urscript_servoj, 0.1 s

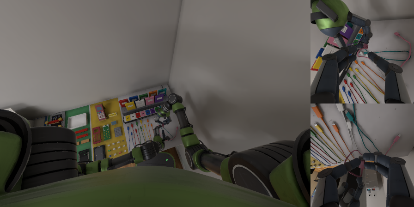R joints -16 4 89 47 -104 110, 374 -42 111, -37 -2 -93, 19 -98 -5, 5, tips 0 -12 130, 12 9 131, -12 11 131. L joints -67 -29 117 -11 -52 91, 314 -27 153, 86 -12 -50, -46 -61 -64, 26, tips 0 22 145, 12 -21 147, -12 -21 146. Torso joints 816. Base. Head 3 62. Camera 97 4 953, 47 2 -88, 5 -100 0
servoj([-0.2836, 0.0636, 1.5558, 0.8127, -1.8212, 1.9251]) # right
rq_move(245) # right
set_thumb([0.000, -0.012, 0.130]) # right
set_index([0.012, 0.009, 0.131]) # right
set_middle([-0.012, 0.011, 0.131]) # right
servoj([-1.1754, -0.5005, 2.0379, -0.1844, -0.9162, 1.5912]) # left
rq_move(203) # left
set_thumb([0.000, 0.022, 0.145]) # left
set_index([0.012, -0.021, 0.147]) # left
set_middle([-0.012, -0.021, 0.146]) # left
set_torso([0.816])
set_base([0.000, 0.000, 0.0000])
set_head([0.0486, 1.0798])

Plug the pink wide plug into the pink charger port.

servoj([-0.2562, 0.1138, 1.4616, 0.8845, -1.8132, 2.0983]) # right
rq_move(255) # right
set_thumb([0.000, -0.007, 0.128]) # right
set_index([0.012, 0.006, 0.130]) # right
set_middle([-0.012, 0.007, 0.130]) # right
servoj([-1.1744, -0.5014, 2.0381, -0.1829, -0.9156, 1.5899]) # left
rq_move(202) # left
set_index([0.012, -0.021, 0.146]) # left
set_middle([-0.012, -0.020, 0.146]) # left
set_head([0.0476, 1.0794])
